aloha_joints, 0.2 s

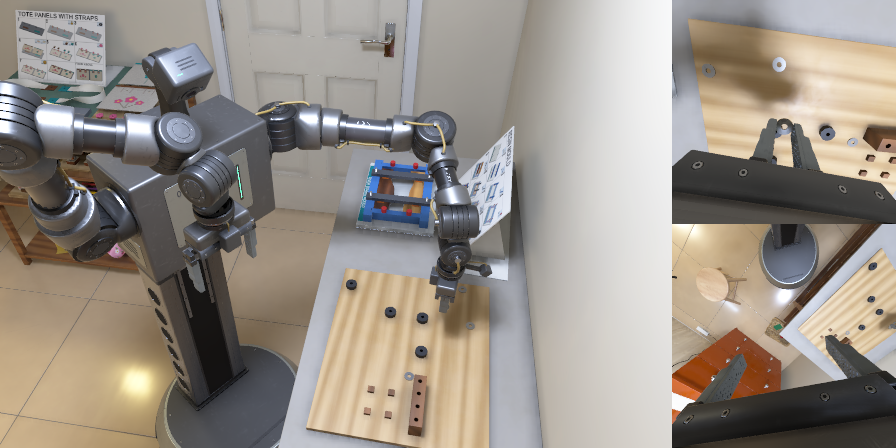R joints 161 17 -125 122 -43 52 -163, 364 -130 494, 0 0 -100, 0 100 0, 110. L joints 91 43 -111 87 -69 1 -18, 547 369 111, 0 0 -100, 45 -89 0, 22. Torso joints 801. Base. Camera 1041 -512 1282, -52 52 -67, 71 70 -1
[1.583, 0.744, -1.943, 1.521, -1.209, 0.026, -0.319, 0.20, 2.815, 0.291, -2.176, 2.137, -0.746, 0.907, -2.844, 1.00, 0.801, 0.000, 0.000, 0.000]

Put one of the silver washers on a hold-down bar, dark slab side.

[1.584, 0.783, -1.944, 1.559, -1.208, 0.013, -0.321, 0.11, 2.815, 0.289, -2.173, 2.137, -0.745, 0.908, -2.840, 1.00, 0.801, 0.000, 0.000, 0.000]
